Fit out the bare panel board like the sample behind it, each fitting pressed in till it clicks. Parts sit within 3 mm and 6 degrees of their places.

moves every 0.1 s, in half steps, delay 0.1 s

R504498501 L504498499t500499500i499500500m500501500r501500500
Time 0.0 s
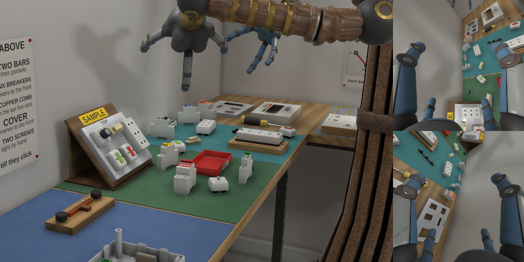C516 R548574764435559451428474564196t500390679i609500679m500609679r391500679e656547717 L492554621491550586599501510195t500610679i610500679m500390679r390500679e602528560

R506498508497506497500t500506500i494500500m500494500r506500500 L503498505501498498500t500494500i494500500m500506500r506500500
R511496518492514493500t500512500i489500500m500489500r511500500 L502500513500494494500t500488500i488500500m500512500r512500500
R513494525488518490500t500511500i489500500m500489500r511500500 L503500524499492491500t500489500i488500500m500512500r512500500
R512490527488522486500t500509500i489500500m500489500r511500500 L503500530499490489500t500491500i489500500m500511500r511500500
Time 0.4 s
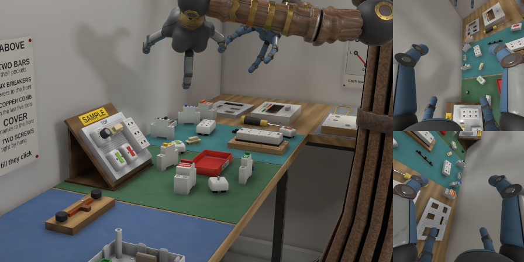C516 R550574768434559454433481572179t500401679i599500679m500599679r401500679e656547717 L491555623490551585599496514178t500599679i599500679m500401679r401500679e602529561

R509488526487526483500t500506500i489500500m500489500r511500500 L504500535500488487500t500494500i489500500m500511500r511500500
R505488523485528482500t500505500i489500500m500489500r511500500 L505500537498486487500t500495500i489500500m500511500r511500500
R504486520483528480500t500505500i489500500m500489500r511500500 L504500539496486486500t500495500i489500500m500511500r511500500
R502484520483528480500t500507500i489500500m500489500r511500500 L506498542496486486500t500493500i489500500m500511500r511500500
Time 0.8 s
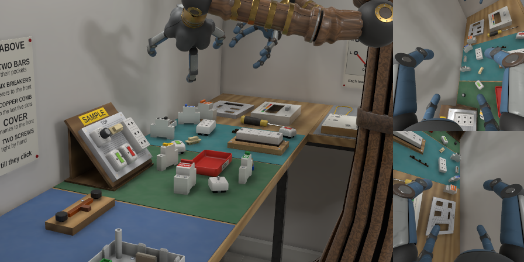C516 R550571773434564460448499585159t500408679i586500679m500586679r414500679e656547718 L492555631487554583596486524157t500591679i586500679m500414679r414500679e604530563

R503486518485530481500t500508500i491500500m500491500r509500500 L505498544498484487500t500492500i496500500m500504500r504500500
R505486516485532481500t500508500i496500500m500496500r504500500 L504500545496482486500t500491500i495500500m500505500r505500500
R506484514485534481500t500508500i497500500m500497500r503500500 L504500545496482486500t500491500
R504484514487534481500t500502500i492500500m500492500r508500500 L506498546496482486500t500498500i491500500m500510500r510500500
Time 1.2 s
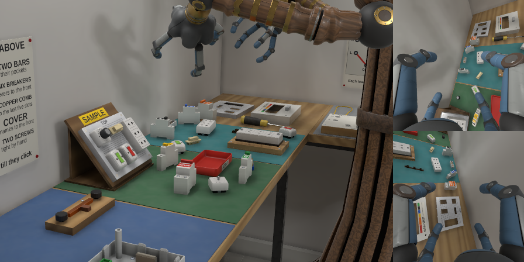C516 R551568778436570468471517594141t500418679i579500679m500579679r421500679e655547719 L492556641482558580590477537140t500581679i579500679m500421679r421500679e605531566

R505486512487534483500t500516499i469500496m500469496r531500496 L509500545495482488500t500483499i468500496m500532496r532500496
R507484511487536483500t500502500i501500500m500501500r499500500 L507500544495482488500t500499500i500500499m500499500r499500500
R508484509488538484500t500501500i508500500m500508500r492500500 L508500547495482488500t500500499i508500500m500491500r491500500
R508486507490538484500t500495500 L508500547497480489500t500506500m500483501r483500501
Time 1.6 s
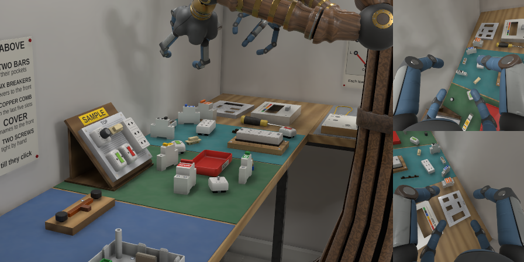C516 R552566781438576479501528596127t500424679i570500679m500570679r430500679e655547718 L493556652478562575581470550126t500575679i570500678m500430679r430500679e606533569

R511488506490540486500 L508502547497480489500
R511488506491540489500 L508500547497480491500
R511488504493540489500 L510500547497480491500
R514490502493540489500i501500500m500501500r499500500 L511502545497478491500e501506515
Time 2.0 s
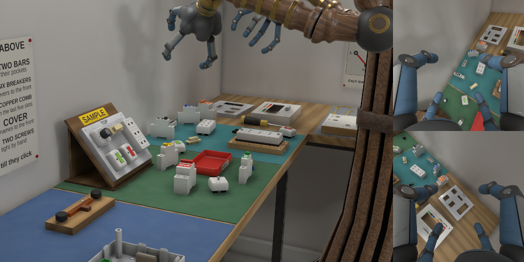C516 R554563782441580492533533588134t500423679i576500679m500576679r424500679e657548715 L494557662471566569570465563134t500577679i577500679m500423679r423500679e607535574

R517492499494540492500 L511502545499478491500
R519492500496542494500 L513502544499480491500
R521494498497542497500 L511502543500480494500
R522494497498540499500 L511502543500478494500
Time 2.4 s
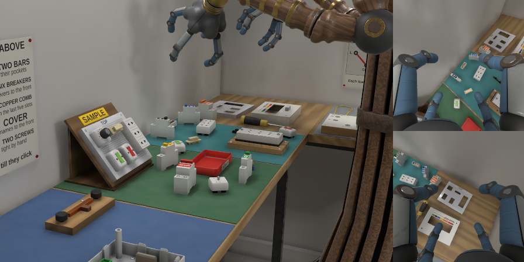C516 R558562783445583506561535571135t500423679i577500679m500577679r423500679e660548709 L495558672465569563556461573134t500577679i577500679m500423679r423500679e608536578

R525496495502538501500 L511502543500478494500
R527496496501538503500 L513502544500480494500
R529498495503536505500 L514504542502480494500
R533500496504534508500 L513504540504480495500
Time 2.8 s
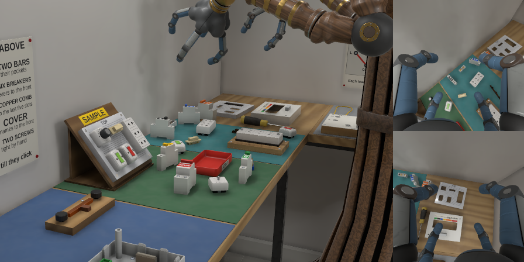C516 R563561783448582523578536551135t500423679i577500679m500577679r423500679e666548700 L497559681458571557541458581134t500577679i577500679m500423679r423500679e609538584

R535500494503532509500 L513504540505480497500
R537500495505530510500 L515504538505480497500
R537502495506528513500 L514504536505482497500
R537502495504524514500 L512504535505484497500e498506512
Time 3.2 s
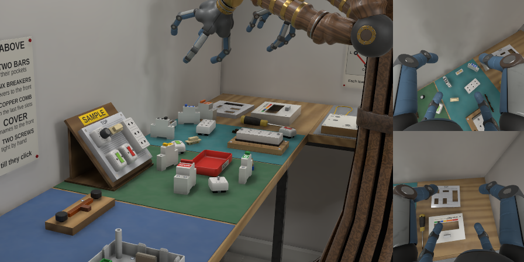C516 R571562783448577537585541533135t500423679i577500679m500577679r423500679e675546688 L500560690452570553527455585134t500577679i577500679m500423679r423500679e610539588

R537502495504520514500 L511504531505486497500
R537502497505518512500 L512504529507486498500
R534502498503516511500e535482457 L509502524507488498500
R530500499503514511500e530484465 L508502519507490498500
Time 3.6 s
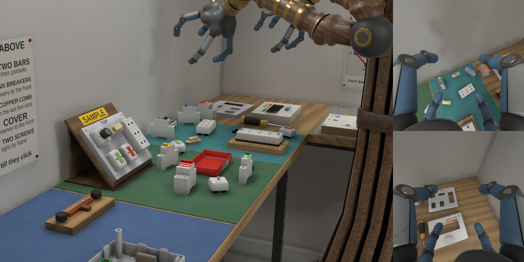C516 R578562782447571546585549522135t500423679i577500679m500577679r423500679e683542676 L501561696448569551517450585134t500577679i577500679m500423679r423500679e610540590

R520498498502508507500 L506502513505494497500
hold
R503500499
hold
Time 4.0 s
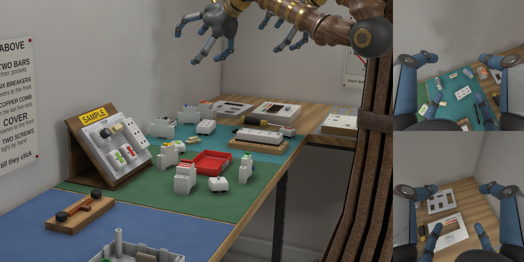C516 R581562782447569549584551519135t500423679i577500679m500577679r423500679e685540673 L502562698447568551514448584134t500577679i577500679m500423679r423500679e610540591

hold
L503498499
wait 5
L503498497
hold
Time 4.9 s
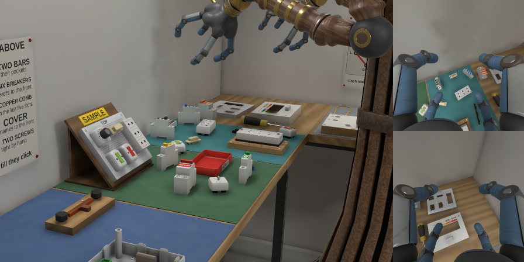C516 R581562782447569549584551519135t500423679i577500679m500577679r423500679e685540673 L502562698447568551514448584134t500577679i577500679m500423679r423500679e611540591

hold
hold
R502504501 L503504499
R502516501e501518498 L502518501e498518499
R503532499e501534498 L500534500e497536501
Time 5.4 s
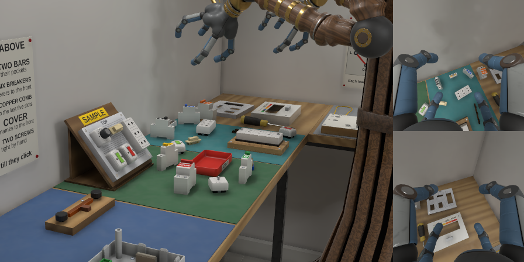C516 R581564783447569549584551519135t500423679i577500679m500577679r423500679e685542673 L502564698447568551514448584134t500577679i577500679m500423679r423500679e611541591

R501546498e503542497 L501546498e500544500
R501548498e503540497 L503548499e503540499
R503544499e501540496 L503544499e500540500
R503540499e501540498 L503540499e500540500
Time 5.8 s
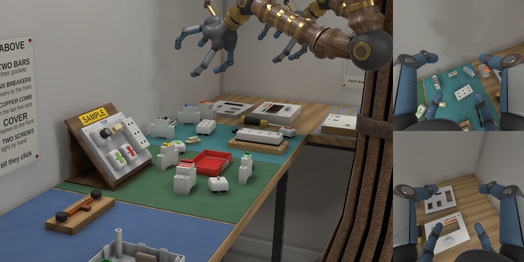C516 R581574782447569549584551519135t500423679i577500679m500577679r423500679e685551673 L502574698447568551514448584134t500577679i577500679m500423679r423500679e611550591

R501536498e500540500 L503536499e497542501
R501526498e499542502 L501526498e495542503
Re499524502 Le497526503
hold
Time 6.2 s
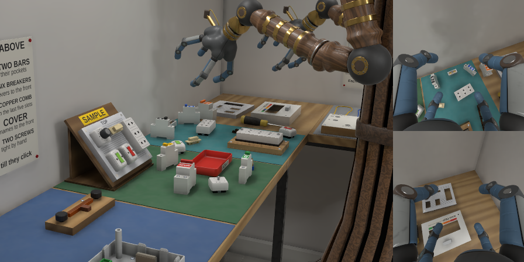C516 R581580782447569549584551519135t500423679i577500679m500577679r423500679e685559673 L502580698447568551514448584134t500577679i577500679m500423679r423500679e610558591

hold
hold
L503500499
Rt500503500i497500500m500497500r503500500 L503500497t500497500i496500500m500503500r503500500
Rt500509500i491500500m500491500r509500500 L503502484496504505500t500491500i491500500m500509500r509500500
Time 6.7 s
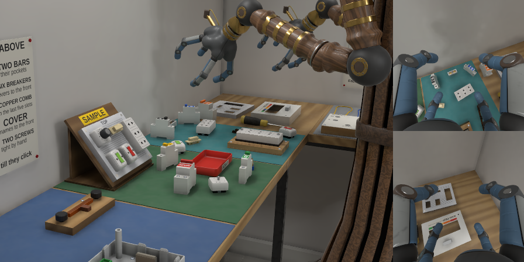C516 R581580782447569549584551519135t500423679i577500679m500577679r423500679e685558673 L502580698447568551514448584134t500577679i577500679m500423679r423500679e611558591

Rt500512500i488500500m500488500r512500500 L505506466490510512500t500488500i488500500m500512500r512500500
R503500499t500505500i492500500m500492500r508500500 L510510428476522522500t500488500i488500500m500512500r512500500
Rt500520496i471500494m500471494r529500494 L516516390457532530500t500488500i488500500m500512500r512500500e532454407
Rt500503500i497500500m500497500r503500500 L519520361439540533500t500488500i488500500m500512500r512500500e518446392
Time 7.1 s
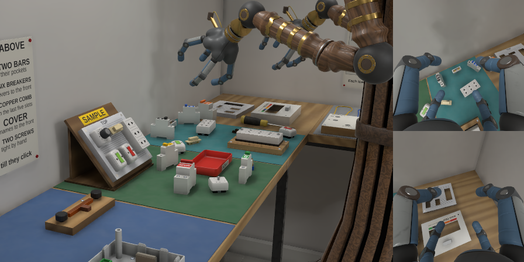C516 R580580783447569548584551519114t500433679i566500679m500566679r434500679e685558673 L503582686445568548530463588109t500564679i564500679m500435679r435500679e616552578

Rt500515497i481500496m500481496r519500496 L519524349426544527500t500488500i488500500m500512500r512500500e504444390
Rt500492502i512500503m500512503r488500503 L516526344420546521500t500488500i488500500m500512500r512500500e488440391
Rt500494501 L516530344417550516500t500488500i488500500m500512500r512500500e476432390
Ri513500502m500513502r487500502 L516534344417552509500t500495500i489500500m500512500r512500500e464424390
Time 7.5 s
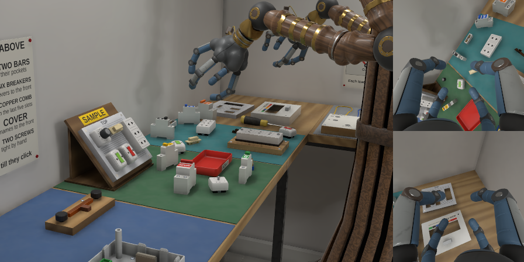C516 R581580782447569549584551519095t500441678i555500678m500555678r445500678e685559673 L507587652444578527562519576080t500549679i550500679m500449679r449500679e614537553

Ri505500500r495500500 L518536344419552504500t500495500i495500500m500505500r505500500e451416392
L518538344423554492500t500499500i499500500e429408393
L517536348428556483500t500490497i489500496m500511496r511500496e411404402
L513532368443550474500t500498500i498500500m500502500r503500500e405404415
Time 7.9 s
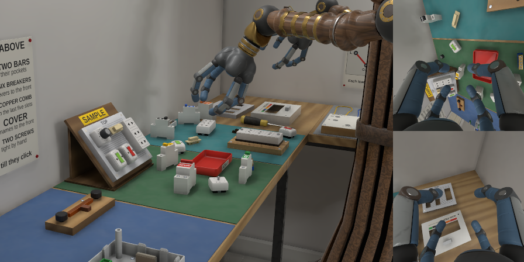C516 R581580782447569549584551519109t500436679i564500679m500565679r436500679e685558673 L511595617450586501584549521066t500543679i543500679m500457679r457500679e600516529

L511528388458544468500t500492497i489500496m500511496r511500496e442428446
L509524400467542466500t500503501i503500501m500497501r497500501e504466480
L510522409479538468500i503500501m500497501r497500501e549492503
L512520416487536469500t500504502e556498509
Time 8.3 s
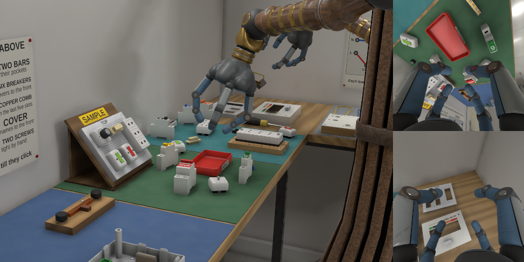C516 R580580782447569549584551519109t500436679i564500679m500565679r436500679e685559673 L513602592468594488593529477055t500538677i537500677m500464677r464500677e598506522

L511520420493536468500e537500510
L507524420500536468500i501500501m500499501e523500505
L505528426505536470500e514500502
L503528444507528477500e510508507
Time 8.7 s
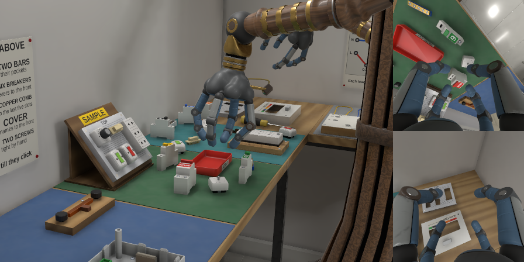C516 R581580782447569549584551519109t500436679i564500679m500565679r436500679e685559673 L516607574488599492587507451062t500541679i541500679m500459679r460500678e605505523

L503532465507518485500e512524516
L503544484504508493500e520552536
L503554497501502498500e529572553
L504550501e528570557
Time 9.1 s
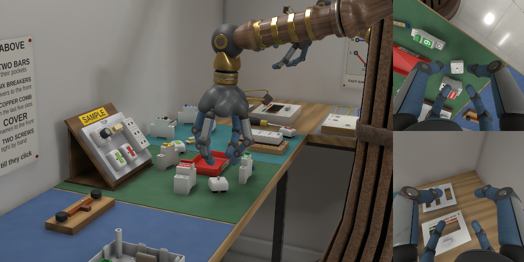C516 R581580782447569549584551519109t500436679i564500679m500565679r436500679e685559673 L516616567497600498581501441062t500541679i541500679m500459679r460500678e609515530

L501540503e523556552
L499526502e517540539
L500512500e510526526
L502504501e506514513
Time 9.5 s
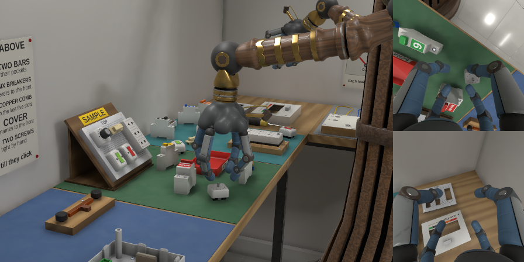C516 R581580782447569549584551519109t500436679i564500679m500565679r436500679e685558673 L516624567497600498581501441062t500541679i541500679m500459679r460500678e613524539

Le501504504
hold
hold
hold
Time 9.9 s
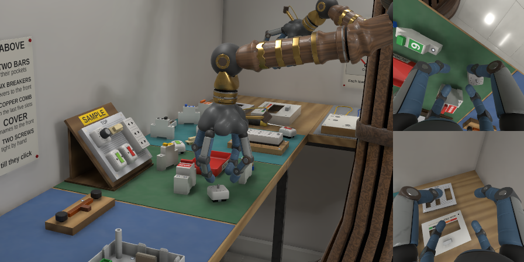C516 R581580782447569549584551519109t500436679i564500679m500565679r436500679e685558673 L516624567497600497581501441062t500541679i541500679m500459679r460500678e613525539

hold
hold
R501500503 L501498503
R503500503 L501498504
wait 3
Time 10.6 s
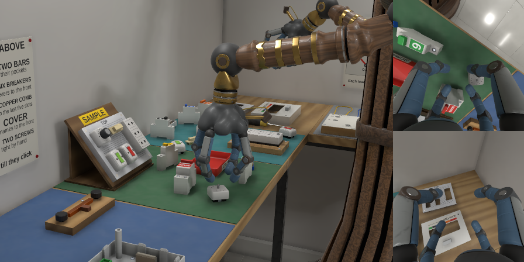C516 R581580782447569549584551519109t500436679i564500679m500565679r436500679e685558673 L516624568497600497581501441062t500541679i541500679m500459679r460500678e613525539

L500490500500502500500e504504506
L501480498501506498500e509508511
L499476489501516498500e508504507
L498476479501530498500t500497500i497500500m500503500r502500501e506500502
L498484468501544498500t500496499i495500498m500505498r504500499e508504507
